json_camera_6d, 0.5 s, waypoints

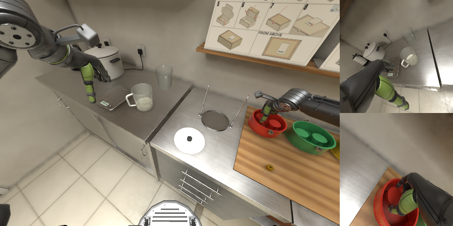R 493 18 629, 3 70 72, 53 -62 58, 34, tips 14 12 125, 15 77 125, 6 44 66, -10 41 59, -22 41 54. L -229 -81 390, 0 69 72, 0 72 -69, 96, tips 15 12 123, 21 -106 124, 4 -106 125, -13 -107 122, -28 -104 102. Base. Head 0 46. Camera 540, 0 -70 -72
{"right": {"position": [0.493, 0.018, 0.629], "rotation": [-0.850, -0.358, 0.386, 0.525, -0.621, 0.581], "gripper": 0.034, "thumb": [0.014, 0.012, 0.125], "index": [0.015, 0.077, 0.125], "middle": [0.006, 0.044, 0.066], "ring": [-0.010, 0.041, 0.059], "little": [-0.022, 0.041, 0.054]}, "left": {"position": [-0.229, -0.081, 0.390], "rotation": [1.000, 0.000, 0.000, 0.000, 0.719, -0.695], "gripper": 0.096, "thumb": [0.015, 0.012, 0.123], "index": [0.021, -0.106, 0.124], "middle": [0.004, -0.106, 0.125], "ring": [-0.013, -0.107, 0.122], "little": [-0.028, -0.104, 0.102]}, "base": [0.000, 0.000, 0.000], "head": [0.000, 0.800]}

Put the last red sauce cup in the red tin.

{"right": {"position": [0.493, 0.033, 0.645], "rotation": [-0.850, -0.359, 0.386, 0.526, -0.622, 0.581], "gripper": 0.019, "thumb": [0.014, 0.018, 0.124], "index": [0.016, 0.072, 0.124], "middle": [0.006, 0.045, 0.066], "ring": [-0.010, 0.041, 0.060], "little": [-0.021, 0.041, 0.054]}, "left": {"position": [-0.229, -0.081, 0.389], "rotation": [1.000, -0.001, 0.000, 0.001, 0.720, -0.694], "gripper": 0.096, "thumb": [0.015, 0.012, 0.123], "index": [0.021, -0.106, 0.124], "middle": [0.004, -0.106, 0.125], "ring": [-0.013, -0.107, 0.122], "little": [-0.028, -0.104, 0.102]}, "base": [0.000, 0.000, 0.000], "head": [0.001, 0.800]}
